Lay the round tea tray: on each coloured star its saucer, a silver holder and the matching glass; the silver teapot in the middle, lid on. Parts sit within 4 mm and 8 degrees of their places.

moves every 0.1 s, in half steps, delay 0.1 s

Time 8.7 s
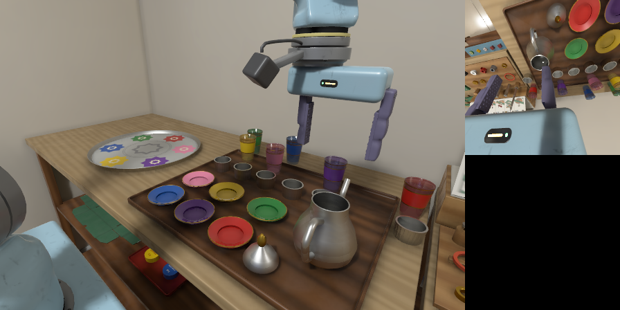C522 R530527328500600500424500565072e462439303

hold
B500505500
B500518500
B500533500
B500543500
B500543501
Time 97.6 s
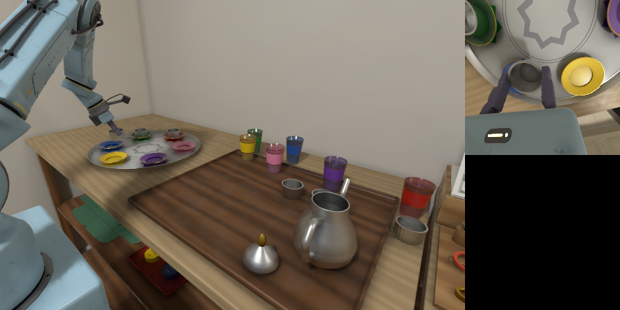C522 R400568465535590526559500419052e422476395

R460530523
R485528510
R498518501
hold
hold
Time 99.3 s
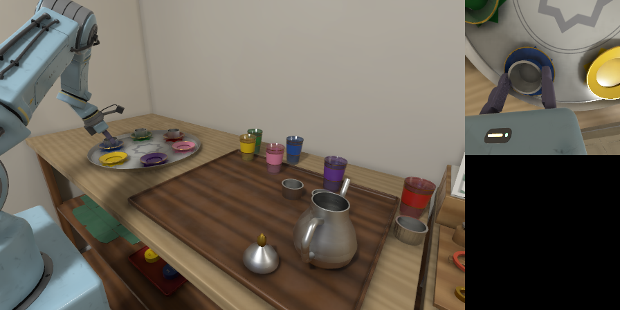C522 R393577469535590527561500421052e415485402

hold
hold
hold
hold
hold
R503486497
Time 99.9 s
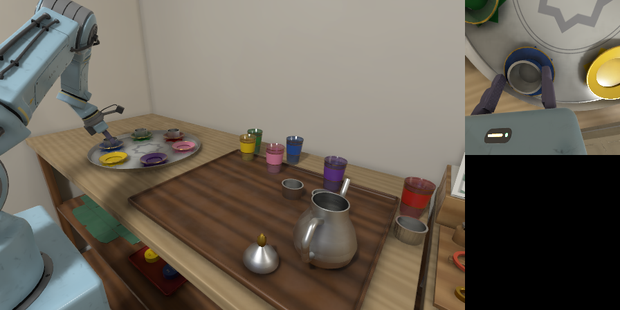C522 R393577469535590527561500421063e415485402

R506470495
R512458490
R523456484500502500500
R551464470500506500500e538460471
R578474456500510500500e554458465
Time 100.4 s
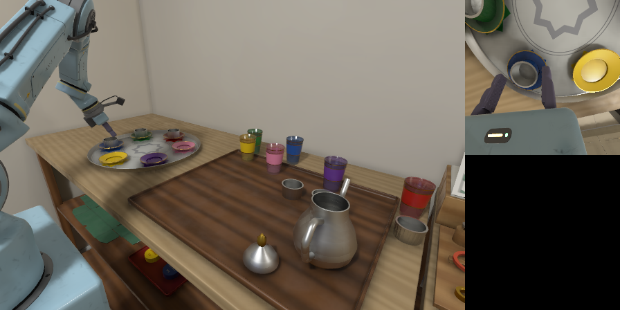C522 R397568466535590527560500420063e418479398

R591484447500510500500
R593488443500510500500
R596492443498512501500
R597492445498512501500
R596494443500512500500
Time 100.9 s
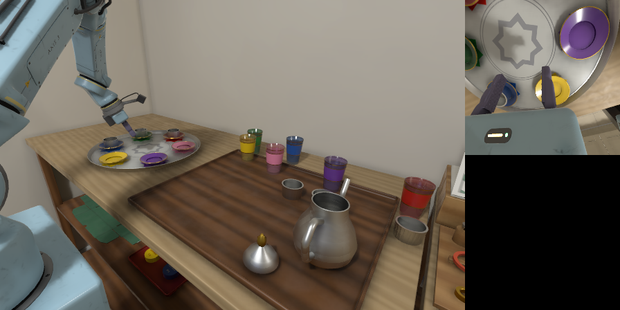C522 R422565452537590523552500415063e432467386

R594496445500512500500e547474456
R599498443500510500500e548476455
R596498443500510500500e541478455
R593498443499512498500e535480455
R596498443499512498500
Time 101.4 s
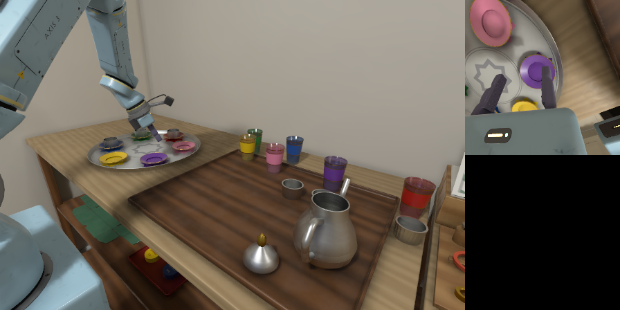C522 R449564436539590519543500410063e445459373

R597498445500510500500
R596500443500510500500
R596500443500512500500
R594500445500512500500
R596500443500512500500
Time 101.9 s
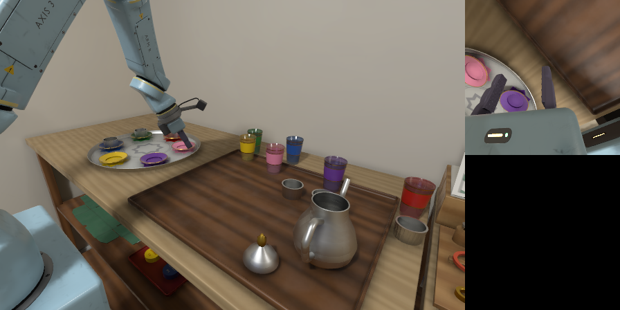C522 R476563420541590515533500406063e453455361

R596502443500510500500e539500459
R596502443500510500500
R594502445500512500500
R594502445500512500500
R596504443500510500500
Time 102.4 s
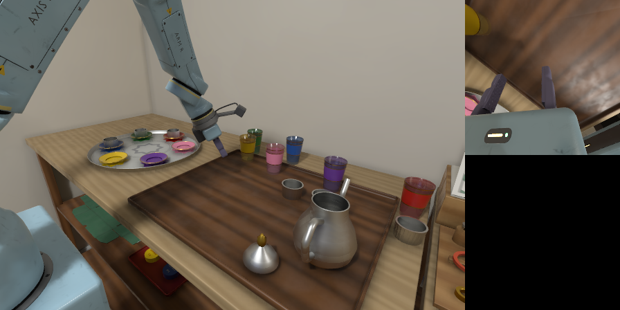C522 R502564405542590510523500403063e463455351

R596506443500510500500
R596506443499510498500
R596508443499512498500
R594510445500512500500e547524463
R589516447500510500500e550528463
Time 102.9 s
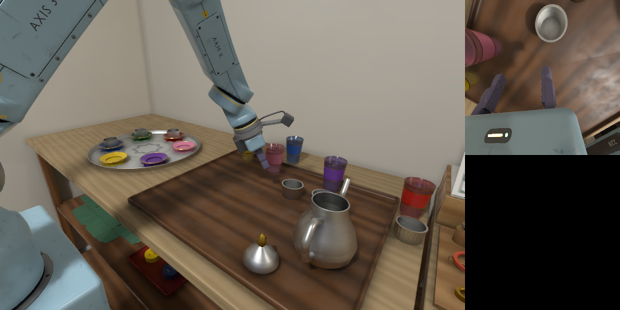C522 R529566389543590505512500401063e474459342

R581518450500508500500
R556520467500506500500
R533520480
R513512494
hold
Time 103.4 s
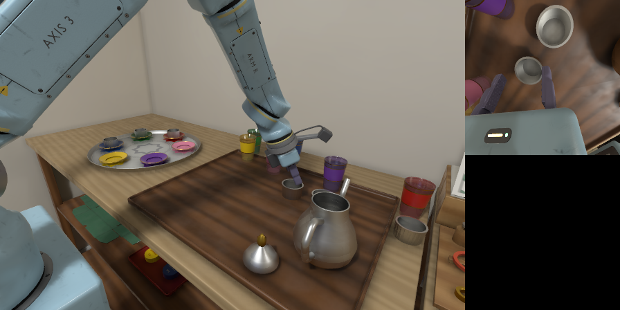C522 R545571380543590503507500400063e485466336

hold
hold
hold
R497510500
R497520500
R500532503
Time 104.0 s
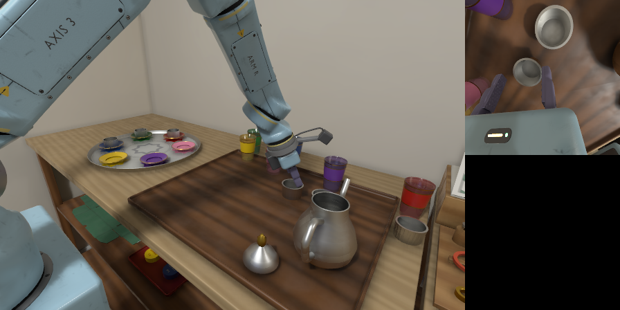C522 R545572380543590503506500400063e485467336

R500536503
R500526503
hold
hold
R500500500500502500460
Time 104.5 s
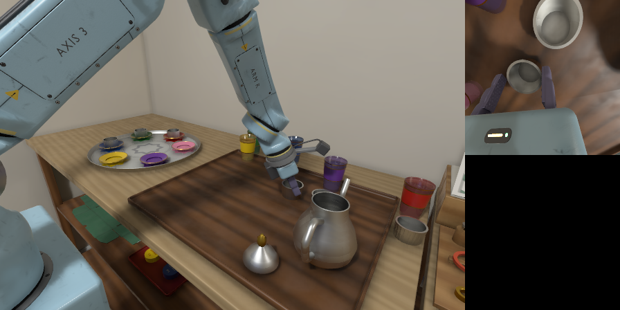C522 R545578380543590503507500400063e487470340

R500500500500502500460
R500500500500500500460
R500500500500500500460
R500500500500500500490
R500500500500500500490
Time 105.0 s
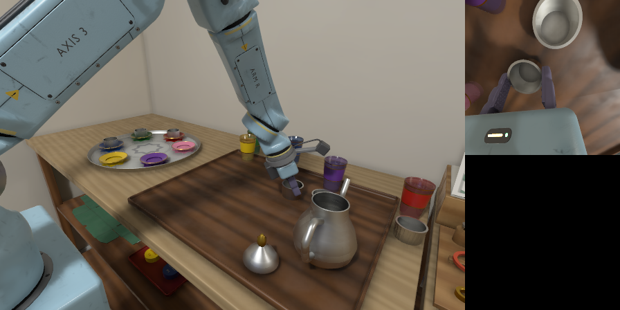C522 R545578380543590502506500400052e487470340

R500500500500500500490
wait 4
R500484500
R498470501
R492458506500498500500
R483454517
R462462539500496500500
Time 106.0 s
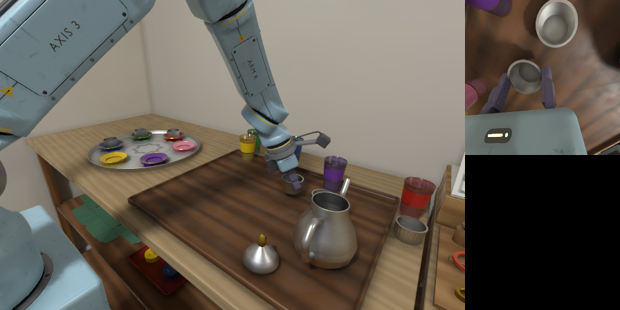C522 R544571382543590503507500400052e483465338

R442472562500494500500
R428482573500492500500
R424486577500492500500
R425492578500492500500e474494540
R425494578500492500500
